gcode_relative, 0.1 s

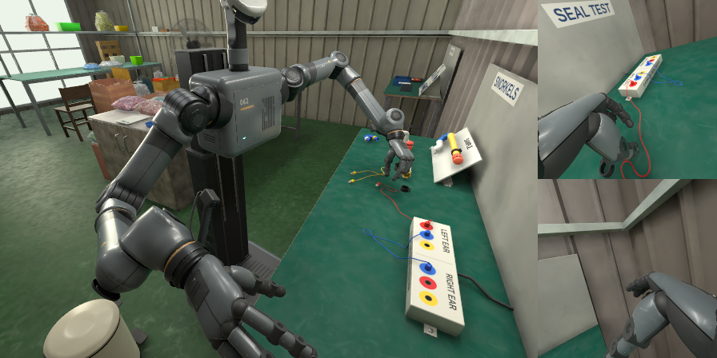R 557 -455 243, 69 50 -52, 70 -64 32, 96, tips 17 -13 122, 29 106 123, 6 107 125, -18 107 121. L 511 323 86, -4 -25 -97, -86 50 -9, 13, tips 17 -26 124, 25 -67 125, 6 -44 75, -13 -40 66. Base. Camera 651 -610 559, -53 67 -51, 79 62 0

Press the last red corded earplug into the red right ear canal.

T2 G91 G1 X-8.6 Y9.6 Z-1.7 A-1.4 B1.9 C3.2 S13.5
